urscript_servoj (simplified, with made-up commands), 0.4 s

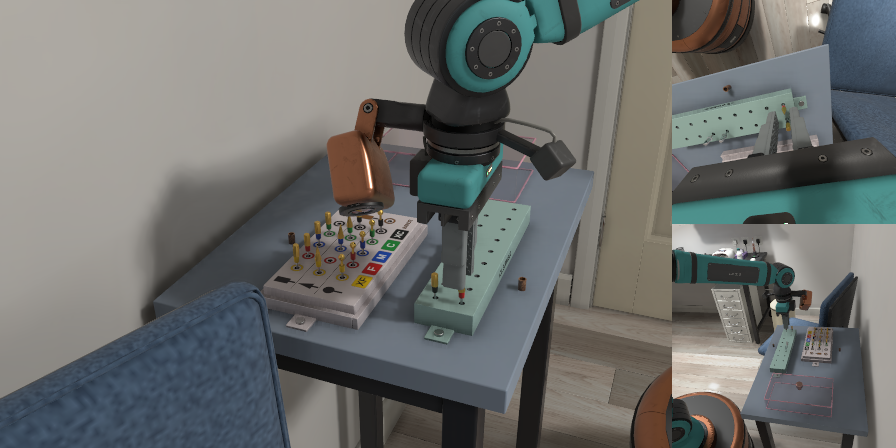R joints -62 0 110 0 70 44, 329 513 63, 0 0 -100, -32 95 0, 17. Camera -24 1024 442, 63 -62 -47, -72 -69 -5
servoj([-1.0897, 0.0020, 1.9199, -0.0030, 1.2178, 0.7634])
rq_move(214)

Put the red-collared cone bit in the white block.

servoj([-1.0899, 0.0089, 1.9464, -0.0006, 1.1855, 0.7626])
